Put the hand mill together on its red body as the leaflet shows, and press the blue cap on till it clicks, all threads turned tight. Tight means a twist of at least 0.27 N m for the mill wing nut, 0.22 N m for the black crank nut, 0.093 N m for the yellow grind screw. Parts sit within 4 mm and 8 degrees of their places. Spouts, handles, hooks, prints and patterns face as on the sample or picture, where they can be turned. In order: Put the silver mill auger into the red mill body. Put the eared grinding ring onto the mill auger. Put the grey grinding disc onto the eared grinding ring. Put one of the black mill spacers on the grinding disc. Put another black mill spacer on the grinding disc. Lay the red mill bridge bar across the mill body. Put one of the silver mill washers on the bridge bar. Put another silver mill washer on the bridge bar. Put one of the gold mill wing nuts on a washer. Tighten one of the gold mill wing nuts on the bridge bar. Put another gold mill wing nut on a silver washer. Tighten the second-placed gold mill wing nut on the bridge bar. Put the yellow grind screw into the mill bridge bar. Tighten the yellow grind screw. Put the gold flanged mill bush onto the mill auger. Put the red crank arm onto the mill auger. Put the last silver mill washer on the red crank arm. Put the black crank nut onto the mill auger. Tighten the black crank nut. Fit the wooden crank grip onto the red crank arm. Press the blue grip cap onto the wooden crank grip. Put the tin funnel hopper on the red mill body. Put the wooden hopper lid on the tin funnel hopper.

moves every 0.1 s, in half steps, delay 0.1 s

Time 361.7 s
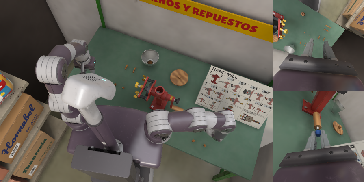C566 R564868374435535567530431566018e591780333 L429784400498600499401498514034e424681349

hold
hold
hold
hold
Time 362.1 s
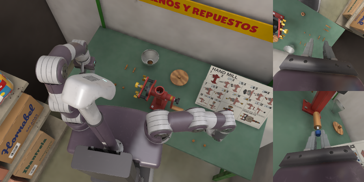C566 R564868374435535567530431566018e591780333 L429784400498600499401498514034e424681349

R494498502
R490498503
R489498504
R489498504
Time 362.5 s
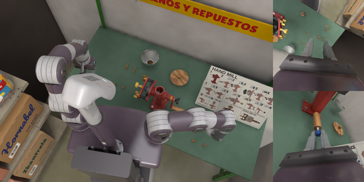C566 R563868374435536567530431566018e591779334 L429784400498600499401498514034e424681349

R489498504
R489498504
R489498504
R487498504500500500500
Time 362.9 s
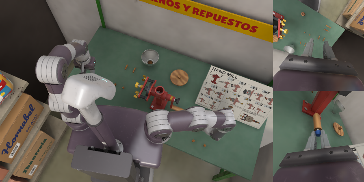C566 R561868375435536567530431566018e591779335 L429784400498600499401498514034e424681349

R489498504
R490498503
hold
R497498499500500500500
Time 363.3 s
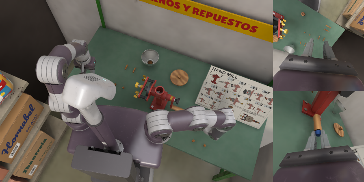C566 R560868376435536567530431566018e591779335 L429784400498600499401498514034e424681349

hold
hold
hold
hold
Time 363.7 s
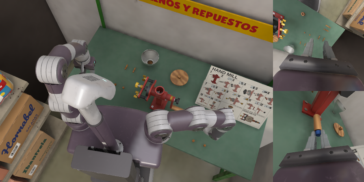C566 R560868376435536567530431566018e591779335 L429784400498600499401498514034e424681349

hold
hold
hold
hold
